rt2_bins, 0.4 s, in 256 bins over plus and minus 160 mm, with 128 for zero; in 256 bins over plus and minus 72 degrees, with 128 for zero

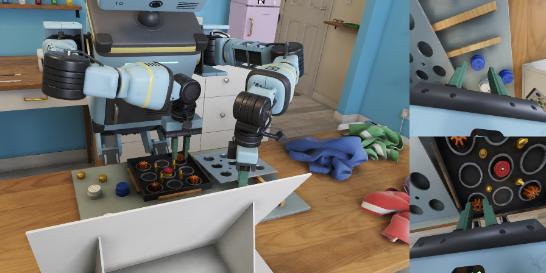R 370 30 41, -1 -1 -100, 1 -100 1, 22. L 591 117 61, 1 1 -100, 87 -49 0, 46. Base. Camera 1213 -309 557, -80 40 -44, 41 91 8

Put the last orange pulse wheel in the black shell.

0 128 128 122 128 128 128 226 128 128 128 128 128 128 149 128 128 128
